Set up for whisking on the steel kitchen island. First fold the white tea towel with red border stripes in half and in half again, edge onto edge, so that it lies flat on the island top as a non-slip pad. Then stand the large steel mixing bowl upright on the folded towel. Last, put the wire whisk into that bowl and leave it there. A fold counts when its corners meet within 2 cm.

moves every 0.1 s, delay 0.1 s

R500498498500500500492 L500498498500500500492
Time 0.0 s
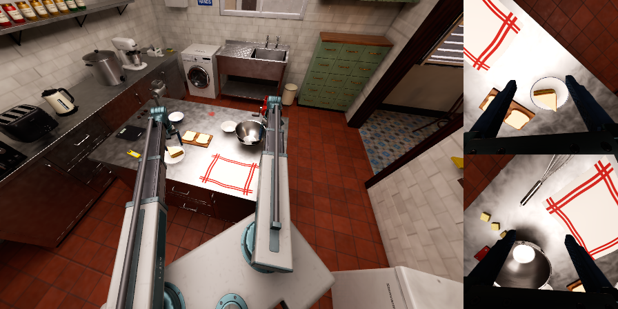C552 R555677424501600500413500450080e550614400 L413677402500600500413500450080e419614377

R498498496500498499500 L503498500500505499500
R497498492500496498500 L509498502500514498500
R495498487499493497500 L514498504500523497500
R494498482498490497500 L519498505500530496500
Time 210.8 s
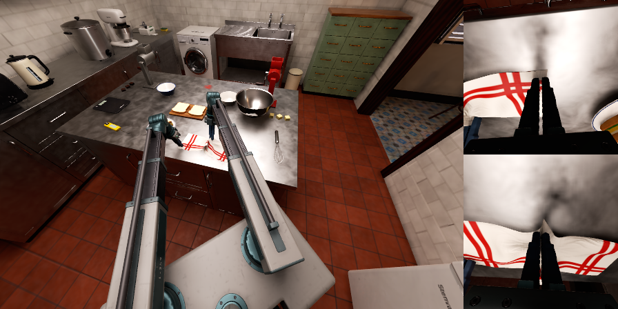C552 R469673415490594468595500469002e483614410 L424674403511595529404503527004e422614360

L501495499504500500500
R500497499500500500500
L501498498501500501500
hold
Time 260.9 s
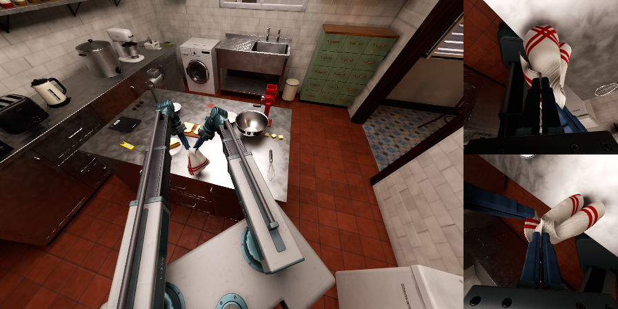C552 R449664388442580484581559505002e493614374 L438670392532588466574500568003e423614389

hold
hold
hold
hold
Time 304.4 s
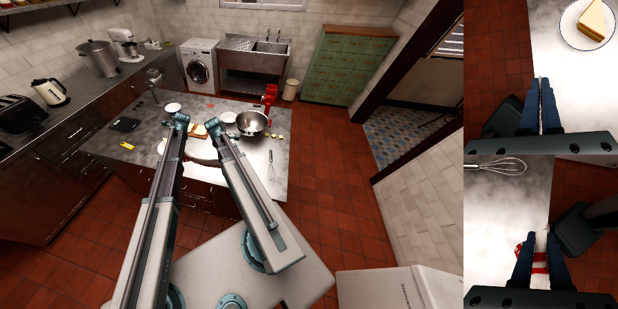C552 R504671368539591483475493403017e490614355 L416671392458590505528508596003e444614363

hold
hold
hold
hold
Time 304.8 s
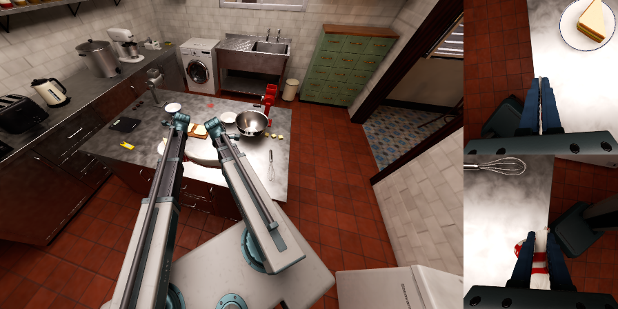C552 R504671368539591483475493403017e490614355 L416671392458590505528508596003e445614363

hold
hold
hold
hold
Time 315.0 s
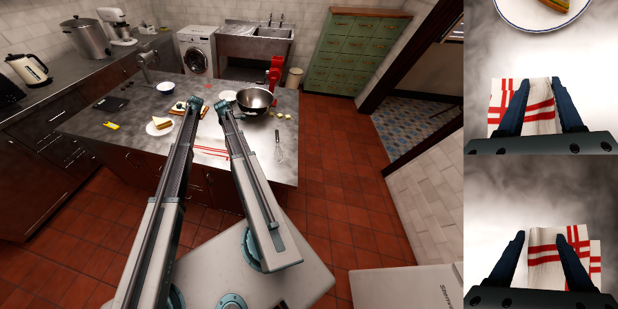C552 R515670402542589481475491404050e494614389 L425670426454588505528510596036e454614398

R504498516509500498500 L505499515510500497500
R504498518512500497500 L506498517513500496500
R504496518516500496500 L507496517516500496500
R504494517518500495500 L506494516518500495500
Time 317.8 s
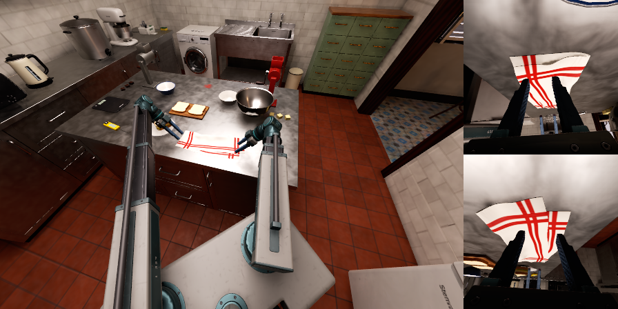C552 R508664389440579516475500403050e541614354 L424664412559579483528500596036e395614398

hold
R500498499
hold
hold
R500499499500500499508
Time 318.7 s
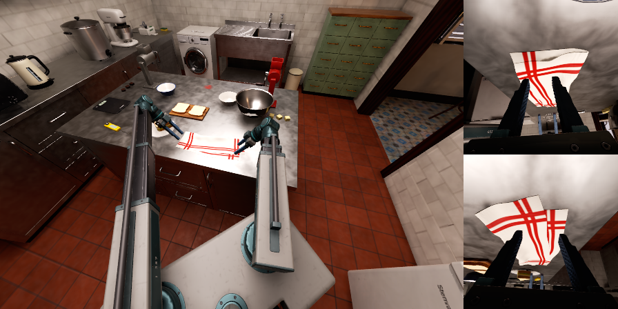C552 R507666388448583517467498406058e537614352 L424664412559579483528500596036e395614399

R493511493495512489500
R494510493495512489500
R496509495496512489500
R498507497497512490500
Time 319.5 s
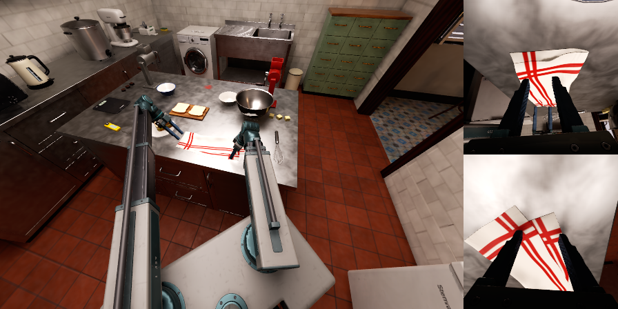C552 R504674385476595520441502420058e521614348 L424664412559579483528500596036e395614399

R500498499
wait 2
R501500500498500498500
R501502500497500496500
R500501500497500496500 L500498499
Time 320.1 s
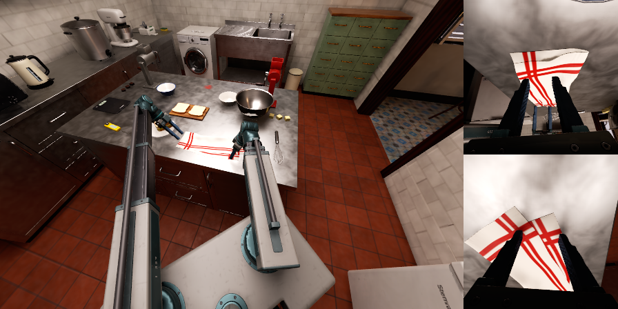C552 R505674386478596518440501420058e520614350 L424664412559579483528500596036e395614399

R500500499498500497500
R500500499498500498500
hold
hold
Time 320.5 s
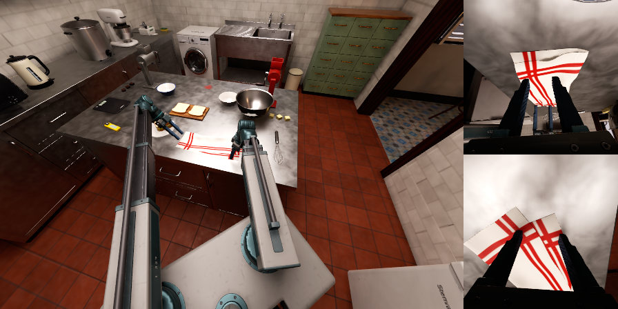C552 R505675386482597515441501420058e518614352 L424664412559579483528500596036e395614399

hold
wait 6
R500500499499500500500
hold
hold
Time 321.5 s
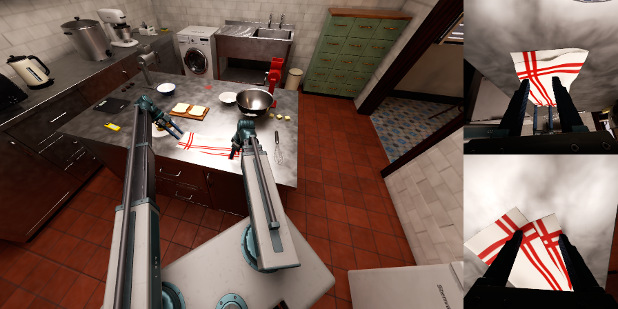C552 R505675386483597515440502420058e518614352 L424664412559579483528499596036e395614399

R499499498500500500494
R499499497500500500490
R498499496 L500499500
R498499496499500500490
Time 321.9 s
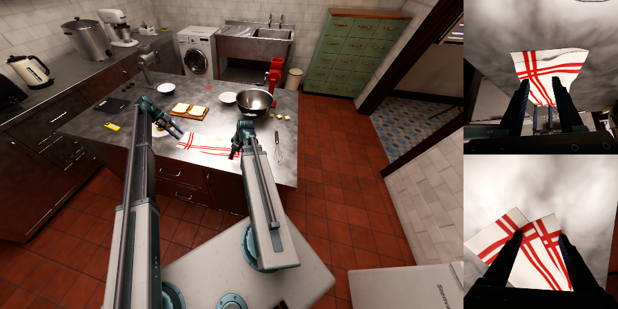C552 R504675386483597515440502420058e517614352 L424664412559579483528500596036e395614399

R497499496
R498499496500499500490
R497499496500499500490
hold
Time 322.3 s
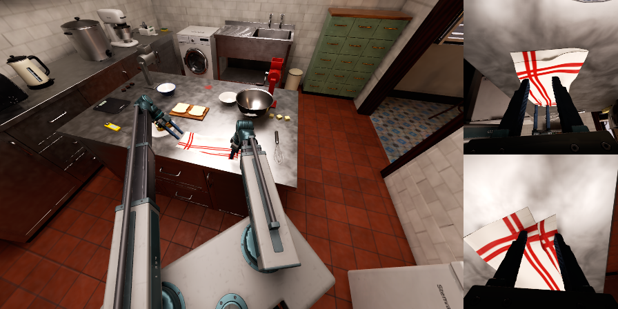C552 R504675385483597515441503419039e517614350 L424664412559579483528499596036e395614399

R498499497500500500497
hold
hold
hold
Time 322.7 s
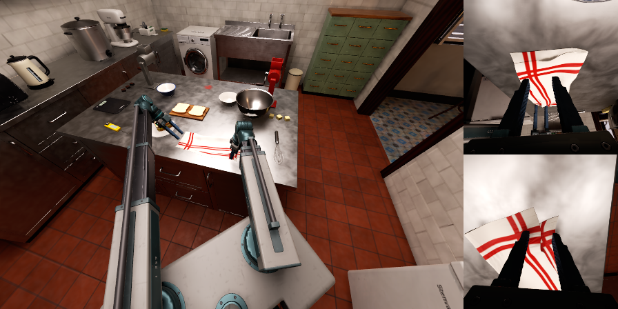C552 R503675384484597515441503419036e516614350 L424663412559579483528499596036e395614399

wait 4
R500498499501500503500
R500496499503500505500
R500494499504500506500
R500494499504499506514 L501498499
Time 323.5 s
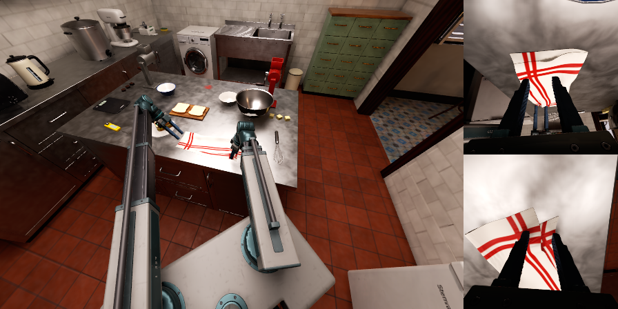C552 R503674384479596518441502419036e519614347 L424664412559579483528500596036e395614399

R505495498502496504500
R509497497499493502500
R511498496
R511499496
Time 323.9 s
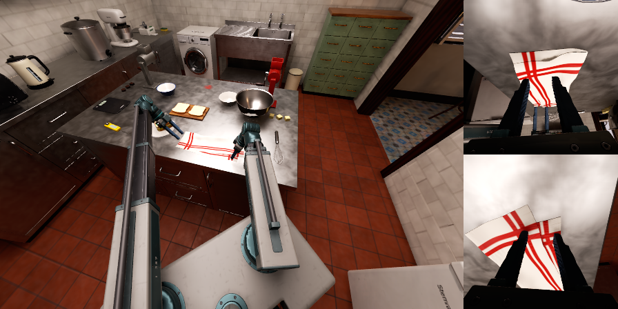C552 R506673383473595517446500416050e524614347 L424664412559579483528500596036e396614399

hold
R502498498
hold
hold
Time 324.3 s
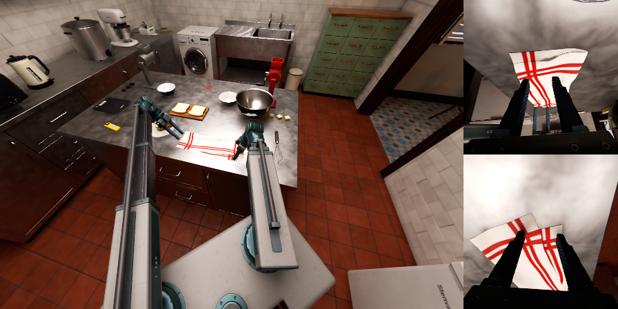C552 R508673382473595517446500416050e525614347 L424664412559579483528500596036e396614399

hold
L500498499
R500497499 L500497499
R500496499 L500496499
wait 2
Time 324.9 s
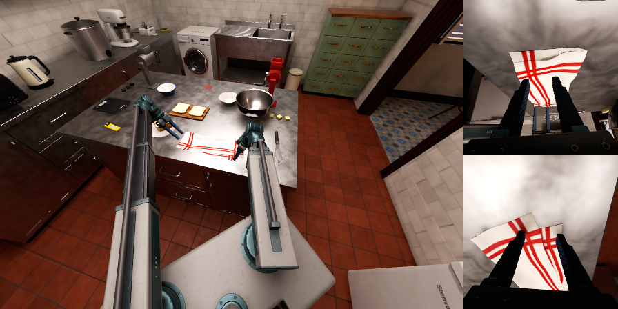C552 R508674383473595517446500416050e525614347 L424664412559579483528500596036e396614399

hold
R501501498498498497507
R503503497496496494500
R502502498497497495500
R501500499
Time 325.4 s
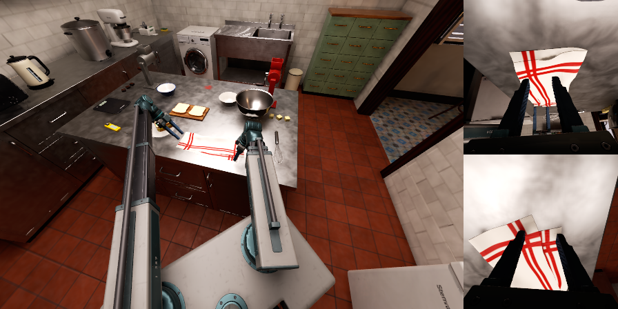C552 R509675382478597513449500414057e523614349 L424664412559579483528500596036e396614399

R500500499498500497500
R500502499497500494500
R500502499497500494500
R500501499497500495500
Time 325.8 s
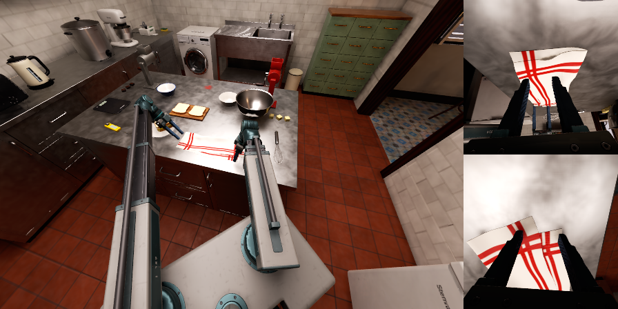C552 R509676382485598509449500414057e520614351 L424664412559579483528500596036e396614399

hold
R500500499498500498500
hold
hold
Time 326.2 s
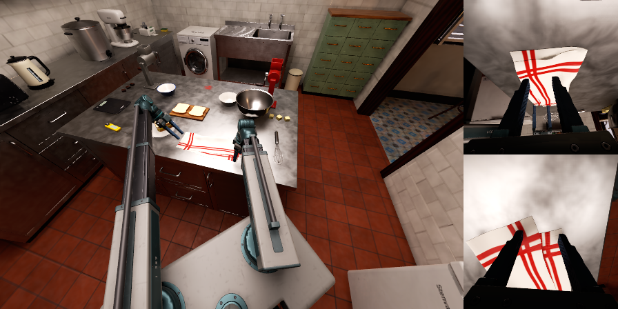C552 R509676383489599508449501414057e518614353 L424663413559579483528499596036e396614399

hold
R500500498499500501494
R499500497499500501490
R498500496
R498500495499500501490
R498500495
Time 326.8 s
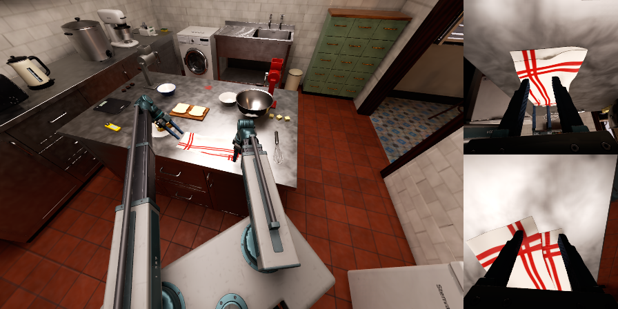C552 R508676382489599508449501414048e518614353 L424663413559579483528499596036e396614400

R498500496499500501490
R497500495
R497500495499499501490
R497500495
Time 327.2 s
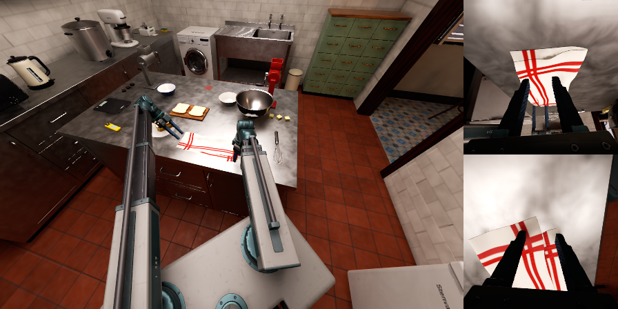C552 R508676381489599508450501414045e517614352 L424663413559579483528499596036e395614400

R497500496499500501490
R498500496499500501490
R498500496
R498500497499500501497
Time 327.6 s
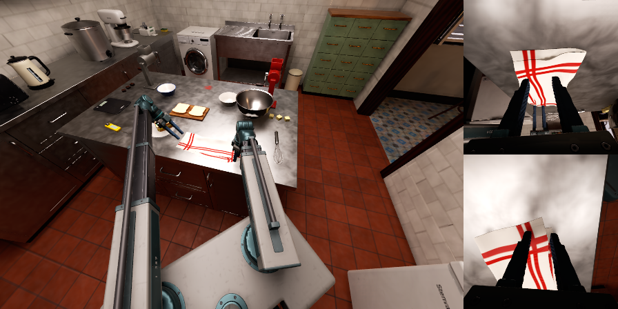C552 R507676380489599508450502414029e517614350 L424663413559579483528499596036e396614400

hold
hold
hold
R499499498499500502500 L499502498500491502489
R499499498500500504500 L499504496500482504500
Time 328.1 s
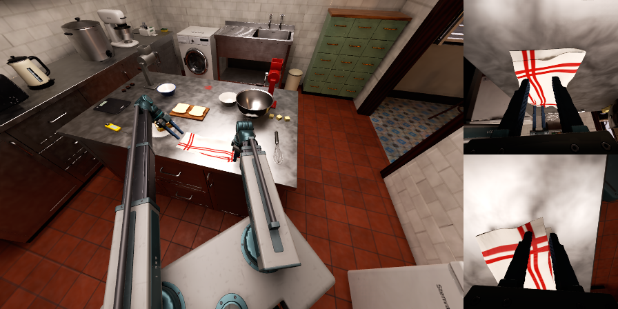C552 R507676380489599508450501414027e517614350 L424664412559580486523500597036e395614398

R499498498501500505500 L499506495500474505500
R499497499501500506500 L498507496500468506500
R497496499502500506500 L498507495499466507500
R496495501502500506500 L498506494498465507500
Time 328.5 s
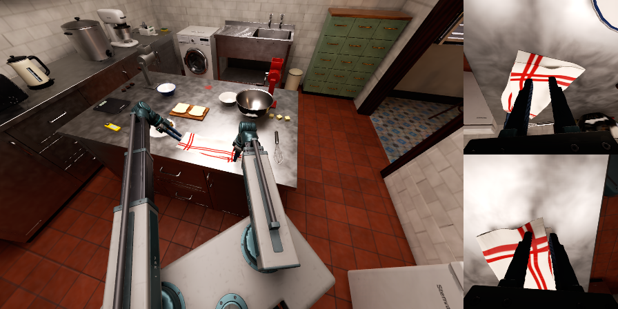C552 R506675379481597512450500414027e520614347 L423668410551585513473501596025e399614380

R495495502502500505500 L498505494498465507500
R495495502503500505500 L498505494497466506500
R495495502503500505500 L498505494496466506500
R496495504503500505500 L498505494495465505500
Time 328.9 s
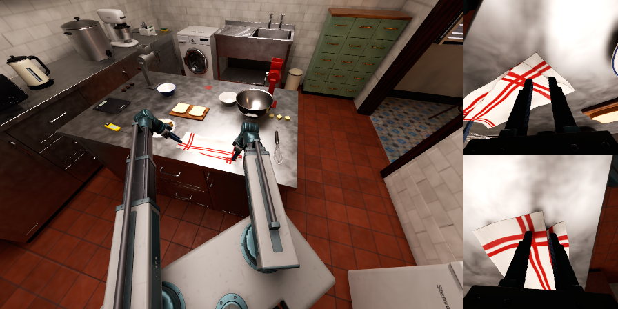C552 R504674381475596515450500414027e522614347 L422670408534590529434501575025e409614366

R495494505503500505500 L498505494495465504500
R495495505503500505500 L498504495495467504500
R496495504502500504500 L498503495495473503500
R497496502502500503500 L498501496496480502500
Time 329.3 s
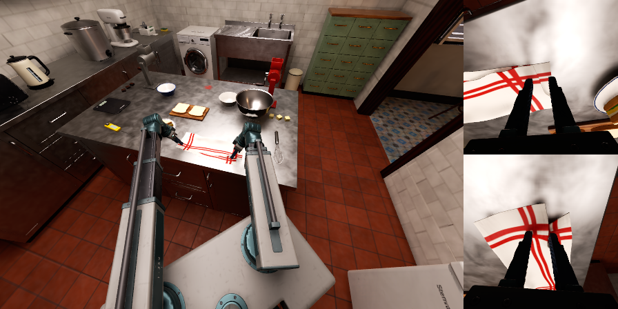C552 R502672383468593518450500414027e523614347 L421673406513593533407500536025e419614361

R498497500 L499500498498489501500
hold
hold
hold
hold
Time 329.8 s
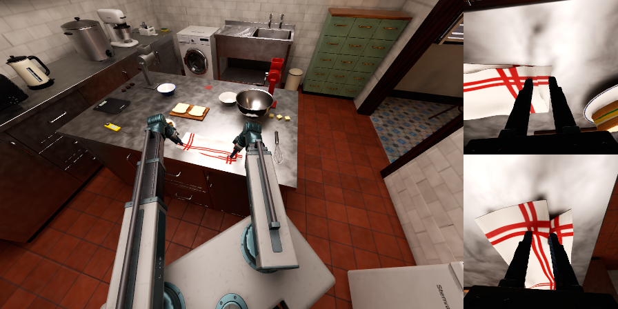C552 R502672383467593519450500414027e523614347 L421673406509594533404500527025e421614361

L500498498
R501499499
L500499498
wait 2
R506499500500495500524
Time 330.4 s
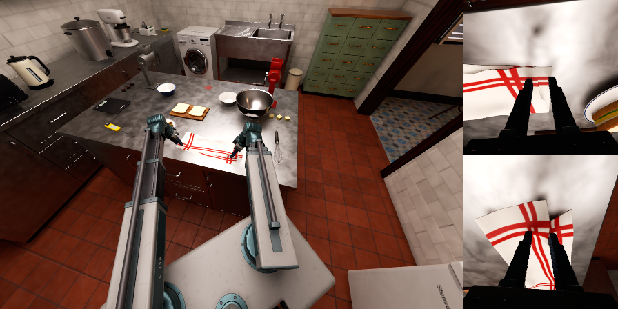C552 R502672383467593519450500414027e523614347 L421673406509594533404500527025e421614361

R513499502500489499500
R519500505500484499500
R522499505500482499500
R520499504500484500500
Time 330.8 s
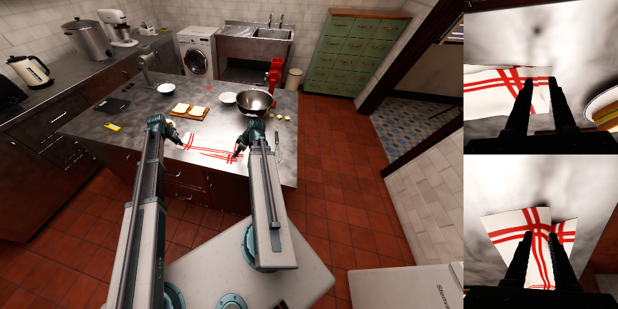C552 R508672385466593513466500406030e530614353 L421673406509594533404500527025e421614361

R514499502500488500500
R507499500500494500500
R502499499500498500500
hold
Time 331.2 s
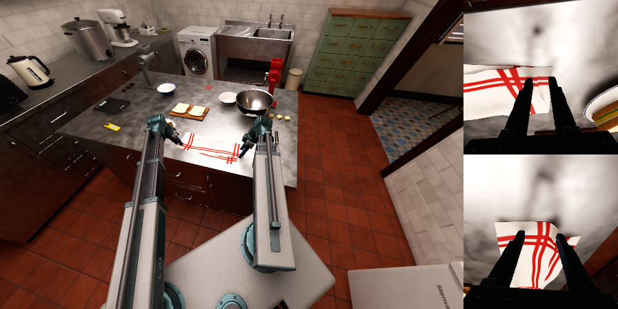C552 R513672386464593507480500402051e534614357 L421673405509594533404500527025e421614361

hold
R501499501
R503500503500500499500
R502502502500500495500
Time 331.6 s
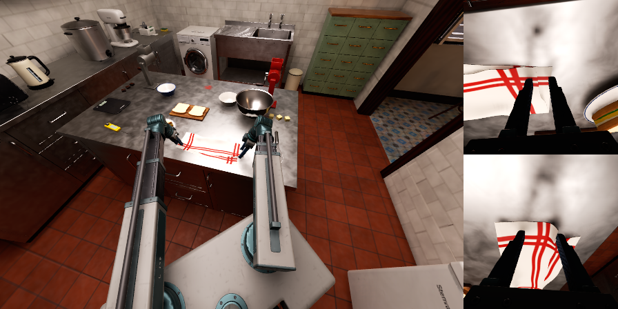C552 R514672387464593507480500402051e534614358 L421673406509594533404500527025e421614361

R500504500499500492500
R500505499498500490500
R500504499498500490500
R500502499499500493500
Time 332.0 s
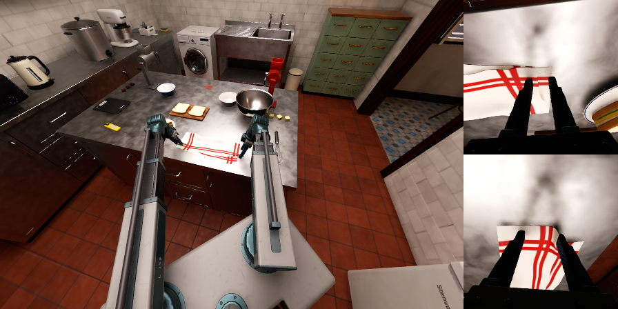C552 R514675387475597505480500402051e528614359 L421673406509594533404500527025e421614360

hold
hold
hold
hold
R500497497500500501490
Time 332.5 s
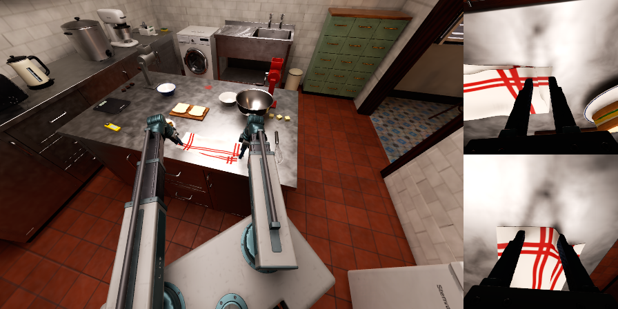C552 R514675387480598505480500402051e527614360 L421673406509594533404500527025e421614360

R500497496500500502490
R500497495500500502490
R499498495
R499498495501500500490
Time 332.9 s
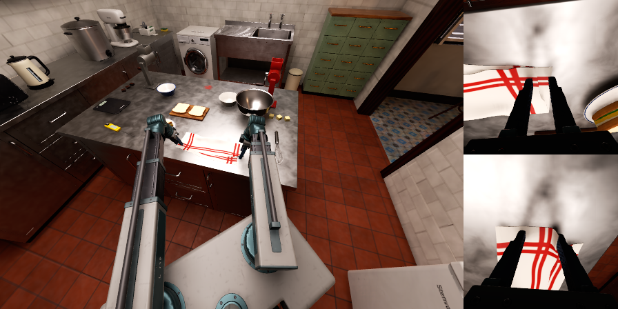C552 R514675386477597504480500402041e528614358 L421673406509594533404500527025e421614360

R499498495501500500490
R499498495500500500490
R499498495
R500498495
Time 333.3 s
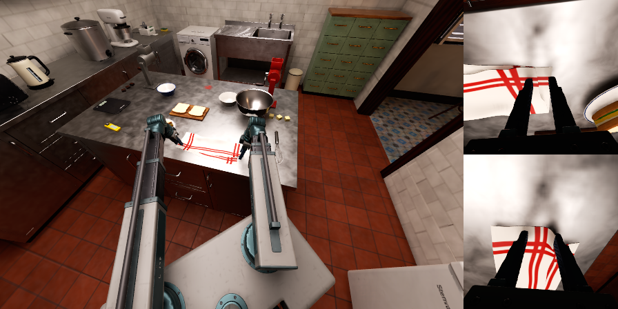C552 R513675384477597505480500402040e527614356 L421673406509594533404500527025e421614361

R500498494500500500490
R499498496500500500490
R499498498500500500490
R500498499500500499490 L500498499
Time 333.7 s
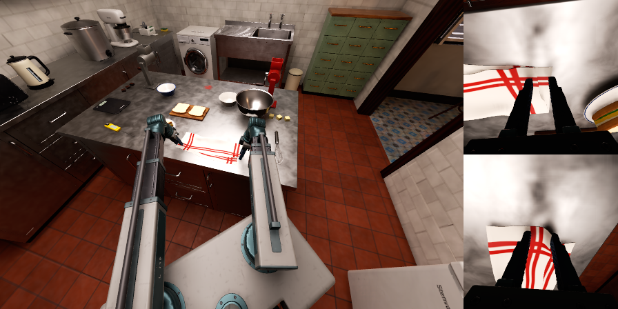C552 R513675383477597505480500402030e527614355 L421673406509594533404500527025e421614361

R501498499500500499490
R500498499500500500490
R500499499500500500490
R500499499500500500490
